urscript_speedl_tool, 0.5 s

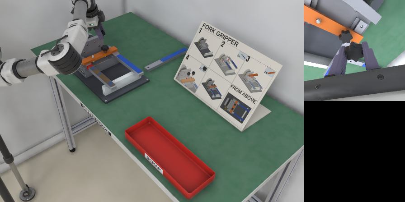R -230 778 1296, 23 95 19, 4 -21 98, 31. Base. Camera 949, 0 68 73, 100 0 0

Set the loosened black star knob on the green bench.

speedl(in_tool([-0.069, 0.117, 0.118, -0.04, 0.00, 1.40]), a=5)
rq_move(207)
set_base([0.000, 0.000, 0.000])
